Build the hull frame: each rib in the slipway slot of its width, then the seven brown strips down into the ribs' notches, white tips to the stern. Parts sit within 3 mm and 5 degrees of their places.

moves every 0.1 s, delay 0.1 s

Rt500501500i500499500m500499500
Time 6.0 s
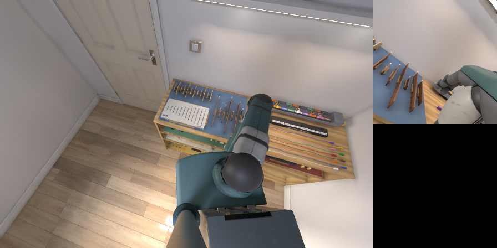C563 R572728333519588544544453576096t515488623i521606624m504606625e581632342 E496563

R499499506500499501500t500512501i500488501m500488500
R496497514500497502500t500511501i500487501
R493495522500495503500t500514501i500487501m500488500
R491493527499494504500t500513500i500488500m500488500
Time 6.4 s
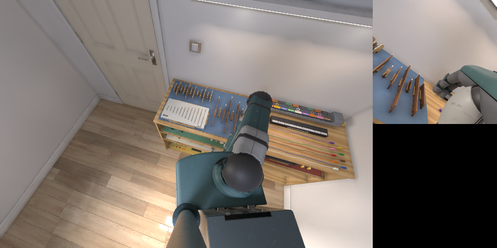C563 R570727338515588544543454578079t515500624i521592626m504595625e578627345 E496563

R488491530499494505500t500512500i500489500m500488500
R485489532499493505500t500512500i500490500m500488500
R481488534499492505500t500512500i500489500m500488500
R478486536499492505500t500510500i500488500m500488500
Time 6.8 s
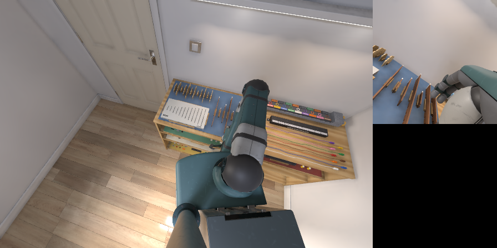C563 R563723351505590544538458582050t515514625i521579626m504580625e568614350 E496563

R474483536499492506500t500509500i500488500m500488500
R469480536499491506500t500509500i500487500m500488500
R464477535498491506500t500510500i500494500m500489500
R460475533497491506500t500510500i500494500m500494500
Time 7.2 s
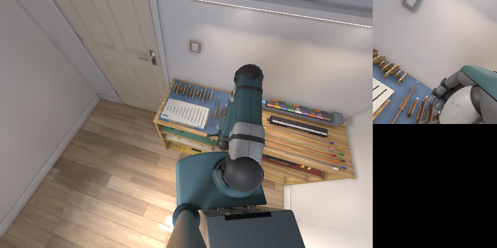C563 R553716364494590542531462587027t515524625i521566626m504567626e558602352 E496563

R456473530497491507500t500504500m500496500
R452471527497490507500t500500499m500499500
R449469523496490506500t500504499i500496499m500497499
R446467518496490506500t500502500i500499500m500500499
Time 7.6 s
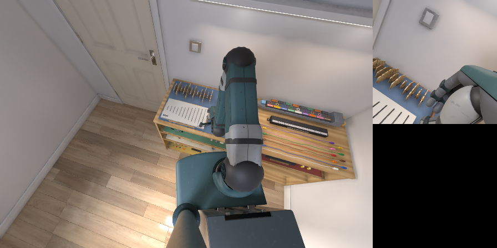C563 R534705376481591536523468592017t515530624i521562626m504562626e543583348 E496563

R444465513496490506500
R442464508496490506500i500501500m500501500
R442463502495490505500
R442462497495490505500
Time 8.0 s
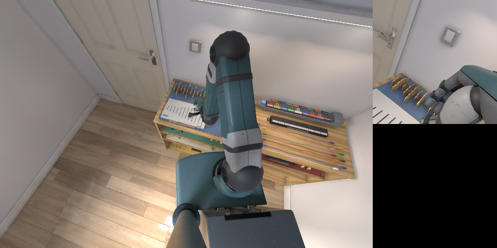C563 R511691380469591527512476596014t515532624i521561626m504561625e529565338 E496563

R443462492495491505500
R445462487495491504500
R448463482495491504500
R451464479495492504500
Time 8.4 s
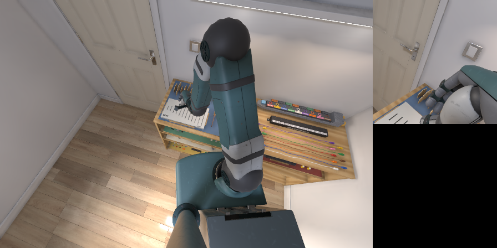C563 R488675375461591516500483599014t515532624i521561625m504562625e521550322 E496563

R454465476495492503500
R458466474495492502500
R462468472495493502500
R466470471495494502500
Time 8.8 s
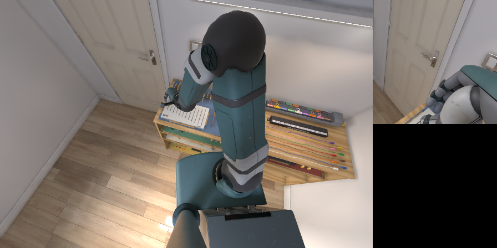C563 R469659364456590503489491599014t515532624i521561625m504562625e520537302 E496563

R470473471495494502500
R474475472496494502500
R478478474497495501500
R482481476497495501500
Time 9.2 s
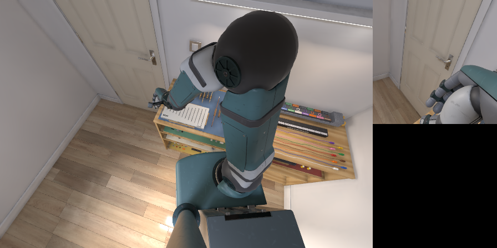C563 R460650353455589496482495598014t515532624i521561625m504562625e523533293 E496563

R488487482
R494494491
R497498498499500500500
R499500500
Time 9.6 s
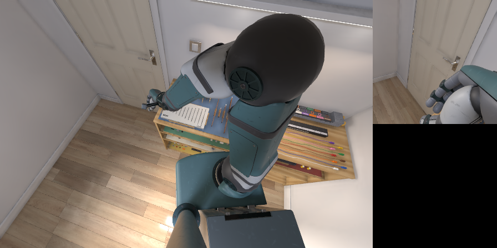C563 R456645348454589492478498598014t515532624i521561625m504562625e526530286 E496563

hold
R500500499
hold
hold
R500502500
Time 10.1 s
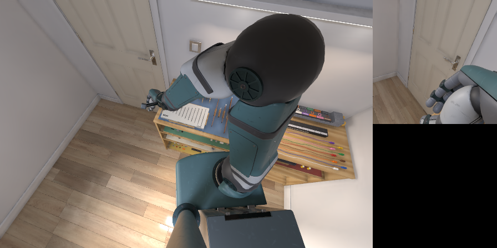C563 R456645347455589491478498598014t515532624i521561625m504562625e526530286 E496563

R500506500e500506500
R500511500e500511500
R500514500e501515499
R500517500e501518499
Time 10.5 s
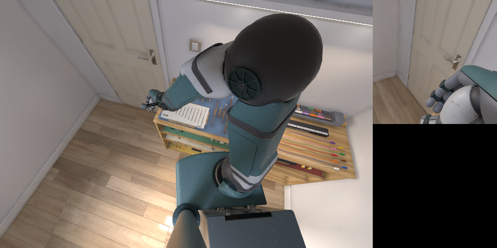C563 R456646347455589491478498598014t515532624i521561625m504562625e525531286 E496563

R500521500e500521500
R500525500e498523502
R500526500e497523503
R500525500e498523502
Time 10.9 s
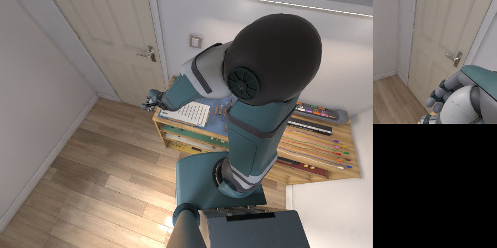C563 R456646347454589491478498598014t515532624i521561625m504562625e525531287 E496563

R501524500e499523501
R501522500e500522500
R500522500e500522500
R500522500e500522500
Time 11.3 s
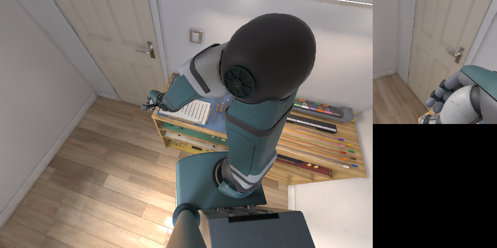C563 R456647347454589491478498598014t515532624i521561625m504562625e524531287 E496563

R500521500e501522499
R500521500e501522499
R500522500e500523500
R500522500e500522500
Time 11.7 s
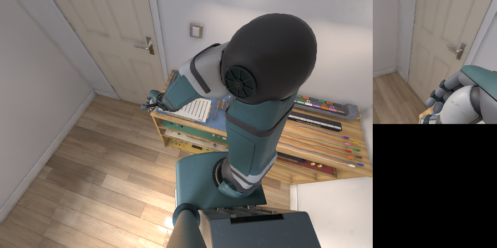C563 R456647347455589491478498598014t515532624i521561625m504562625e524532287 E496563

R500521500e500521500
R501520500e500521500
R501521500e500521500
R500522500e500522501
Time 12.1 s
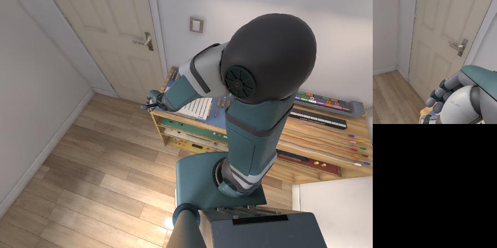C563 R456647347455589491478498598014t515532624i521561625m504562625e525532287 E496563

R500522500e500522500
R500521500e501521499
R500521500e500522500
R500521500e500522500
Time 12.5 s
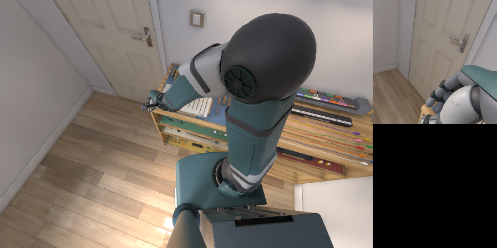C563 R456647347455589491478498598014t515532624i521561625m504562625e524532287 E496563

R500522500e500522500
R500522500e500522500
R500522500e500522500
R500521500e500522500
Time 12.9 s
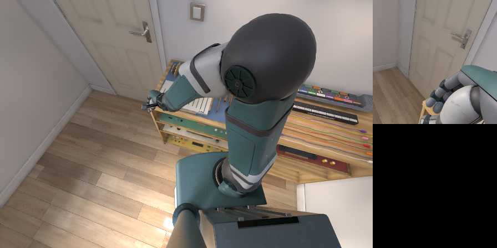C563 R456647347454589491478498598014t515532624i521561625m504562625e524532287 E496563

R500522500e500522500
R501523500e500522500
R501522500e500522500
R500520500e501521499
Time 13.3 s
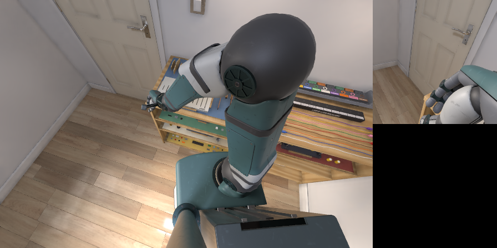C563 R456647347455589491478498598014t515532624i521561625m504562625e524532287 E496563

R500521500e500521499
R500522500e500522500
R500520500e501521499
R500517500e503520497
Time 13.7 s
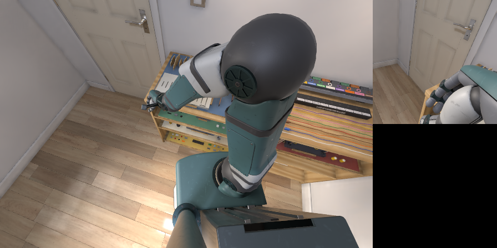C563 R456647347455589491478498598014t515532624i521561625m504562625e525532287 E496563

R500513500e504517496
R500509500e502511497
R500504500e501505499
hold
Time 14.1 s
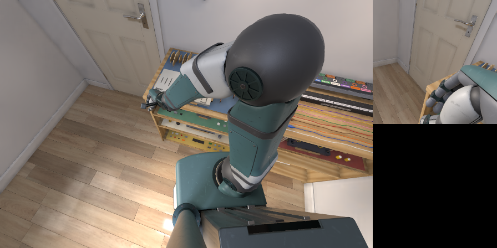C563 R456645347455589491478498598014t515532624i521561625m504562625e526530286 E496563

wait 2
E509498
E532492
E565483
E600474
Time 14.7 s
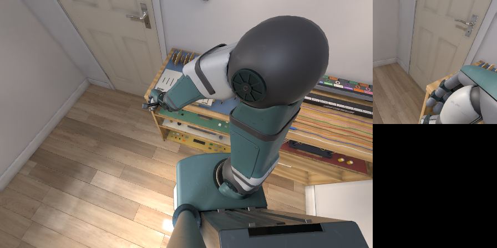C563 R463645350454589494484498599014t515532624i521561625m504562625e529531284 E500562

E626467
E640463
E638464
E622468
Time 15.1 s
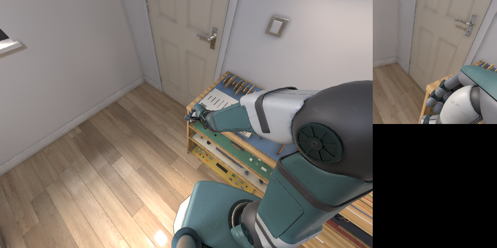C556 R514647354456589514527498596014t515532624i521561625m504562625e547533267 E524556

E593476
E556485
hold
hold
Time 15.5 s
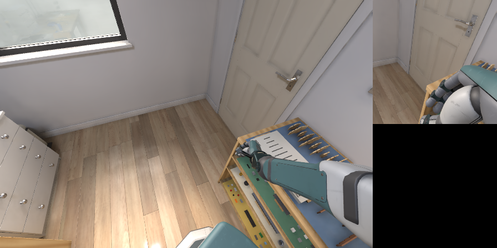C549 R567649334467589532567498574014t515532624i521561625m504562625e557535242 E550549

hold
hold
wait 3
B500500497
B500500492
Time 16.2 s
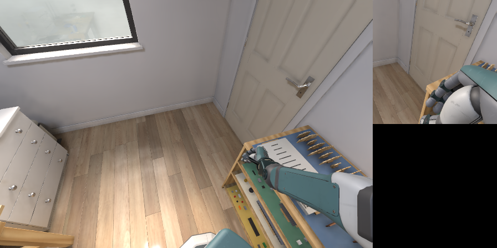C549 R569650333467589533568498573014t515532624i521561625m504562625e558535240 E552549

B500500486
B500500480
B500500474
B500500469
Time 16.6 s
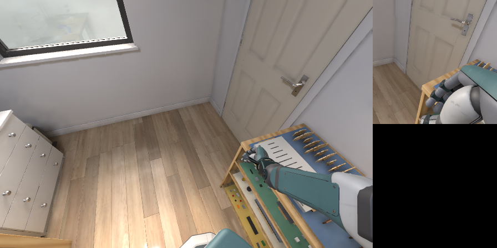C549 R569650333467589533568498573014t515532624i521561625m504562625e558535240 E552549

R501500499 B500500464
B500500459
B500500453
B500500449
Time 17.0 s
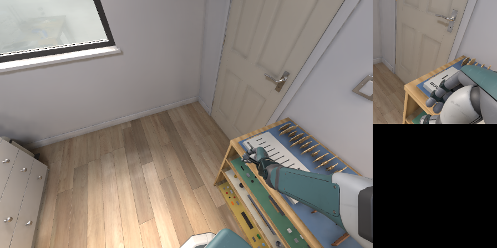C549 R569650333467589533568498573014t515532624i521561625m504562625e558535240 E552549

B500500444
B500500440
R501500500 B500500436
B500500432
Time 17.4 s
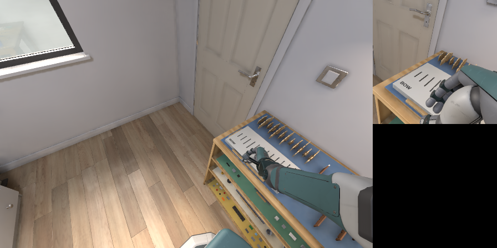C549 R569650333467589533568498573014t515532624i521561625m504562625e558535240 E552549

B500500428
B500500425
B500500422
B500500419
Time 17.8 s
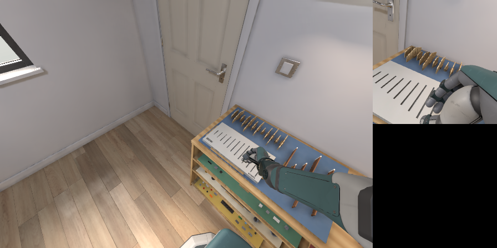C549 R569650333467589533568498573014t515532624i521561625m504562625e559535240 E552549

B500500416
B500500414
B500500412
B500500411
